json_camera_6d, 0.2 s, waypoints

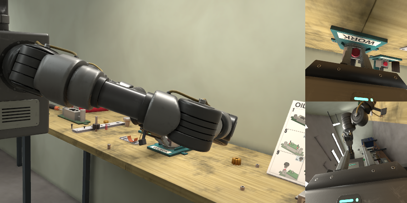R 47 54 1139, -75 -17 64, -6 98 18, 40. L 49 182 1477, 46 62 64, -71 -17 68, 25. Base. Camera 1343, 6 -98 -18
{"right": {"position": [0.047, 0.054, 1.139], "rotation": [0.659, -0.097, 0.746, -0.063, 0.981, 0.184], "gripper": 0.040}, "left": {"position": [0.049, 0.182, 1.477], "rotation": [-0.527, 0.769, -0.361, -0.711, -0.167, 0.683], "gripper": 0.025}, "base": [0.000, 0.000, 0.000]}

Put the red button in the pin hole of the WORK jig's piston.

{"right": {"position": [0.047, 0.054, 1.139], "rotation": [0.658, -0.098, 0.746, -0.063, 0.981, 0.184], "gripper": 0.040}, "left": {"position": [0.053, 0.181, 1.480], "rotation": [-0.532, 0.769, -0.356, -0.704, -0.168, 0.690], "gripper": 0.001}, "base": [0.000, 0.000, 0.000]}
